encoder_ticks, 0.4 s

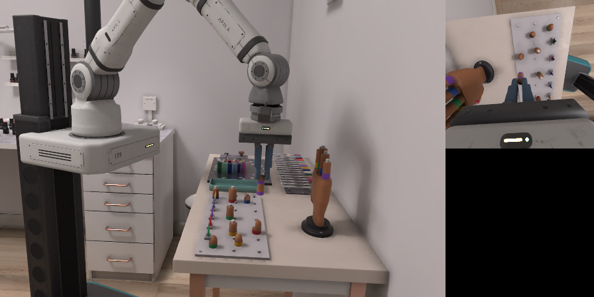R joints 11 41 93 0 46 57, 630 -113 124, -1 0 -100, -93 -36 0, 9. Torso joints 533. Base. Camera 872 -884 361, -39 89 -22, 91 41 3
2176,2509,3110,2051,2577,2701,9,533,0,0,2048

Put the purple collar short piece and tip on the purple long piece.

2157,2527,2884,2051,2786,2721,0,533,0,0,2048
